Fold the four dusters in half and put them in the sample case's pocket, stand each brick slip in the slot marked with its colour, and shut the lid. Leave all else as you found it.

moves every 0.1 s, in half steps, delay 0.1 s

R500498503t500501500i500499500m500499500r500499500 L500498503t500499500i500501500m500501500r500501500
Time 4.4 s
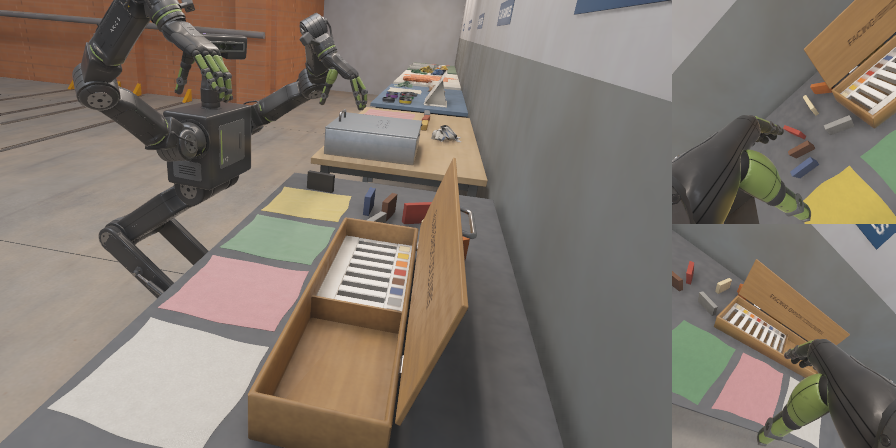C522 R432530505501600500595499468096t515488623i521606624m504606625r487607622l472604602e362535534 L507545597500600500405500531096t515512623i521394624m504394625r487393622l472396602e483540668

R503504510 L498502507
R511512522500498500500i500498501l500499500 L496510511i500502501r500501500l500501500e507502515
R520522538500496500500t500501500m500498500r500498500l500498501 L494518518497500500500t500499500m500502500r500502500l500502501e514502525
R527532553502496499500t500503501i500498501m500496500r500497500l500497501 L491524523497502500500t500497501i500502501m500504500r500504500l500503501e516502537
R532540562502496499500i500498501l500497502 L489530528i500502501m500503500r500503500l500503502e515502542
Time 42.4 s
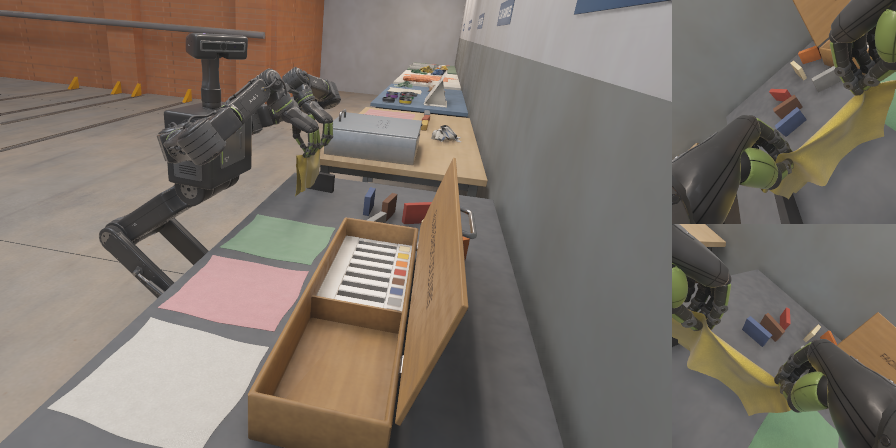C522 R482580593503600508600497496000t515553618i522556625m503558624r488550620l473556610e424562525 L490585631499600492408502538000t516455622i522442626m504445624r488448622l472446609e495555714

hold
hold
hold
hold
hold
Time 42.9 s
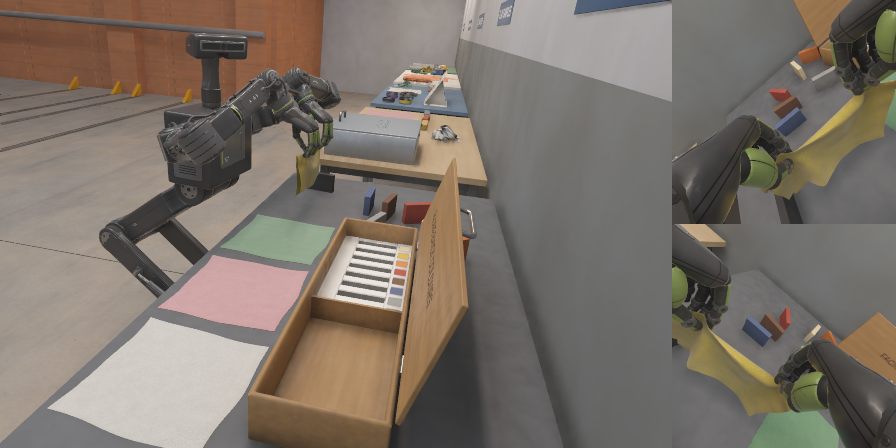C522 R482580593503600508600497496000t515553618i522556625m503558624r488550620l473556610e424562525 L490585631499600492408502538000t516455622i522442626m504445624r488448622l472446609e495555714

hold
B500496500
B501491500
B502485500
L496498495500500500500 B503479500
B504474500
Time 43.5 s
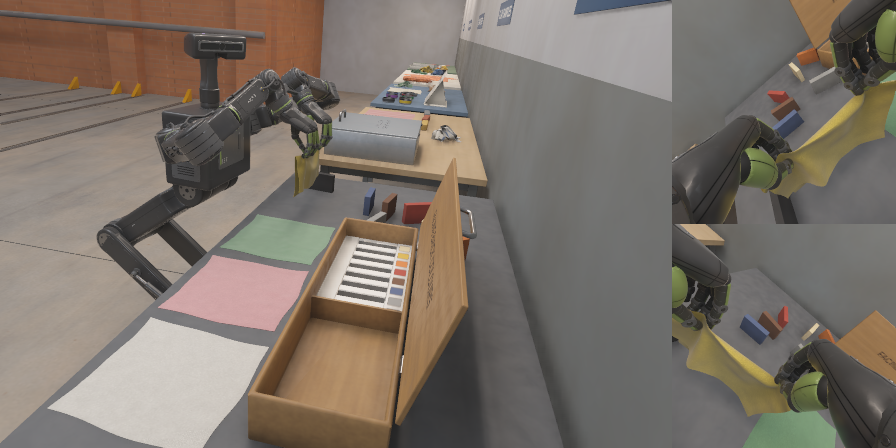C522 R481580589503600508600497496000t515553618i522556625m503558624r488550620l473556610e424562522 L490585627499600491408502538000t516455622i522442626m504445624r488448622l472446609e495555710

B504469500
B504463500
B505458500
B506454500
B507450500
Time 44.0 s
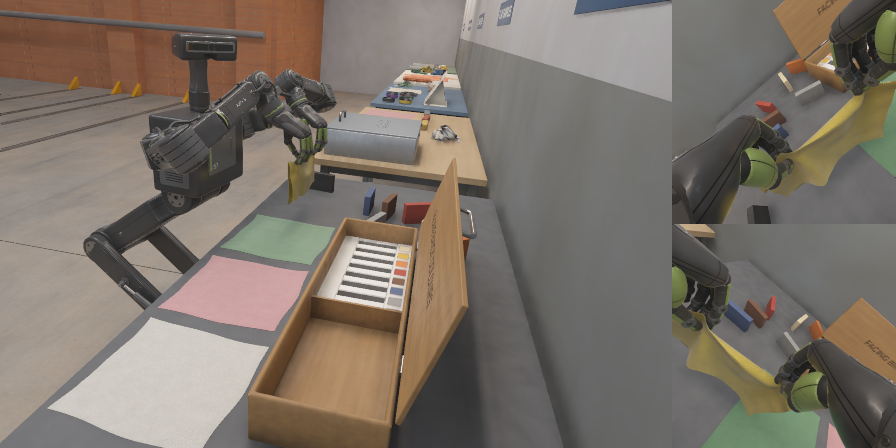C522 R477580570503600508600497496000t515553618i522556625m503558624r488550620l473556610e420562504 L486585608499600491408502538000t516455622i522442626m504445624r488448622l472446609e491555693

B507446500
B507442499
B507438499
B508435500
B509433500
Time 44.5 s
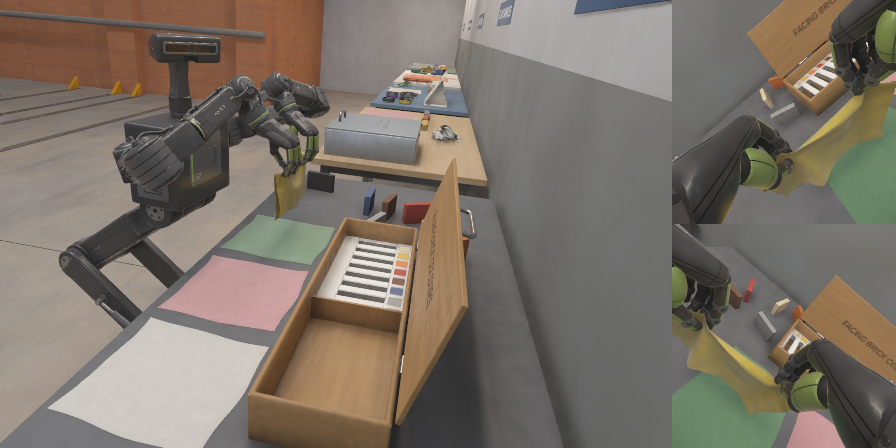C522 R471580540503600508600497495000t515553618i522556625m503558624r488550620l473556610e414562475 L479585577499600491408502538000t516455622i522442626m504445624r488448622l472446609e485555664

R499498498 B509432500
B509430500
B509428500
B509428500
B509428500
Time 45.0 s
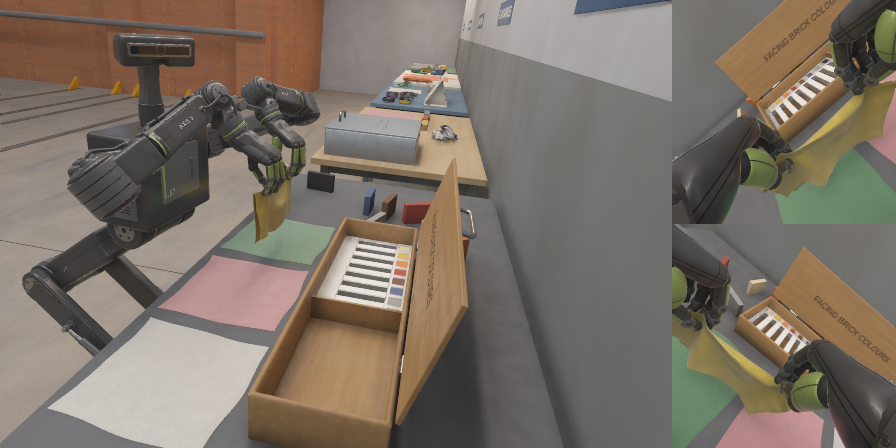C522 R464580502503600508600497495000t515553618i522556625m503558624r488550620l473556610e407562439 L472585540499600491408502538000t516455622i522442626m504445624r488448622l472446609e478555627

B509429499
B509429499
B509431500
B509432500
B508434500
